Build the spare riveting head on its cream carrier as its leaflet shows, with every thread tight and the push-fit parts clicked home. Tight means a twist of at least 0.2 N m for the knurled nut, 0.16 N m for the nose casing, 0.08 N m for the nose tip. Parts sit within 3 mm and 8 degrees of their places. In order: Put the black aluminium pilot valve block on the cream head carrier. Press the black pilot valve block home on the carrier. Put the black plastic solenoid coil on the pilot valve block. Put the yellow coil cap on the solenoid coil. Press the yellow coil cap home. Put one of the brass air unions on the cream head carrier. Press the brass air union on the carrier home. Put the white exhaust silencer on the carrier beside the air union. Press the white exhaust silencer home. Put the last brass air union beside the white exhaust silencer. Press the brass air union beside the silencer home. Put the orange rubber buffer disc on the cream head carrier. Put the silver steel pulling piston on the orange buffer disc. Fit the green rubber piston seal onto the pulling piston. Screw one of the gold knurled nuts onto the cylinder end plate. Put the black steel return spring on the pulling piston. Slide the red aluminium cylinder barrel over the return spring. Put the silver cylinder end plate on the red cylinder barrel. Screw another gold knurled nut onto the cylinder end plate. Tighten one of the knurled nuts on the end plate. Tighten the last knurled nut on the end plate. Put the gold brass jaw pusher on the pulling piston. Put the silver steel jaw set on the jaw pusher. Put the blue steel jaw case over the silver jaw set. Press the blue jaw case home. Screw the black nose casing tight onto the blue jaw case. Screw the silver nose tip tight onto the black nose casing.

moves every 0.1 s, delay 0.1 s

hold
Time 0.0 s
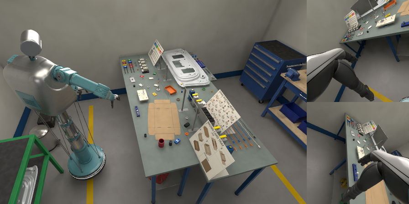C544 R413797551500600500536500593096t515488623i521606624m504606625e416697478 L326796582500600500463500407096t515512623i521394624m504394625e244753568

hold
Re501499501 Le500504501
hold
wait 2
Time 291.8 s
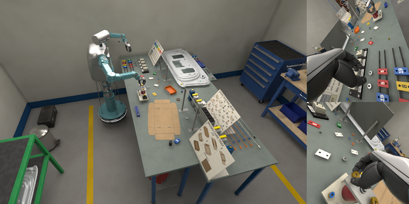C544 R472835677499600500588501547016t514531624i524560624m506563625e395769623 L414809853501600499420501561028t515475625i524432626m506432625e326763883

R501500498500519500500t506525491i498491497m499487494
R501500498499519500500t507527489i498490496m499485493
R501500498499519500500m499484493
R501500497500520500500i498491497e506498503
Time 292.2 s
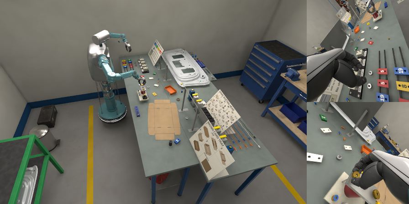C544 R472835678499600500597501523015t512532623i524559624m506564625e396770624 L414809853501600499420501561028t515475625i524432626m506432625e326763883

R501500498500520500500
R502499498499520500500
R502499497499519500500t512524491m500485493
R501499497500519500500t513523492i498493497
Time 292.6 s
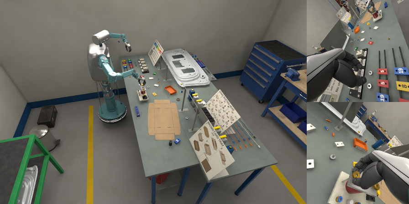C544 R472835678500600500600500496014t509532623i524558624m506564625e399770626 L414809853501600499420501561028t515475625i524432626m506432625e326762883

R501500497500520500500t513522492m500486494
R501500497499520500500t514520493i498494498m500487494
R501500497499518500500t514519494i498495498
R500500497499512501500t515519494m499487495
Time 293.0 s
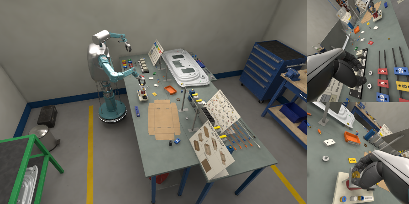C544 R472835678500600500595500469015t510531623i524559624m507564625e402773628 L414809853501600499420501561028t515475625i524432626m506432625e326762883

hold
R500500496t511518494
Rt501516494i498495498m499485493
Rt495512495i499495498m500489495
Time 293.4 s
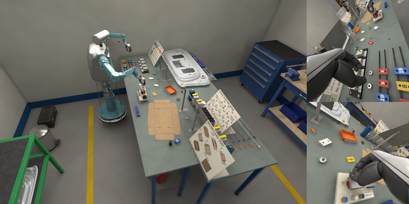C544 R473835678500600500595500467003t525541621i523556623m506563625e404773629 L415810853501600499420501561028t515475625i524432626m506432625e326762883

Rt494508497i499497499m500491496
Rt492497501i500505501m500499499
Rt490485503i501512502m500506500
Rt490482503i501514502m501507500
R498498496t489483502m501507500
R499495498t493493501i500501500m500501500
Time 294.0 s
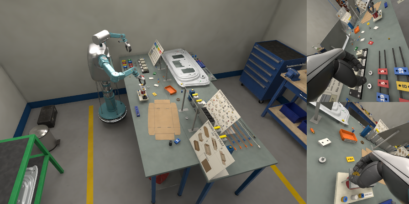C544 R472834677500600499594500466028t517526624i524569625m506569625e403773629 L414809853501600499420501561028t515475625i524432626m506432625e327762883

R500490498500496500500t498497500i500502500m500502500
R501487496500491500500t501500500m500501500
R502486492501485500500t502501500i500502500
R503488488501479501500
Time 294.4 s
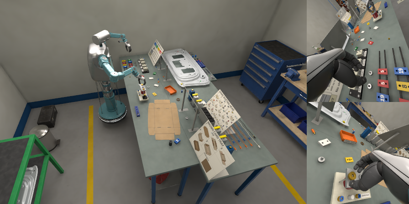C544 R473830676500600499597500475035t514522624i524571625m507571625e400770626 L414809853501600499420501561028t515475625i524432626m506432625e326762883

R504490485500473501500
R504492483500469500500
R504494482501468500500
R504495481501468500500
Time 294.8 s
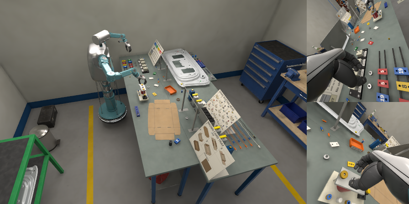C544 R474826669499600500599501514034t515522624i524571625m507571625e392766622 L414809853501600499420501561028t515475625i524432626m506432625e326762883

R505495481500467500500
R505495481500467500500
R505495482500468500500
R505496484500468500500
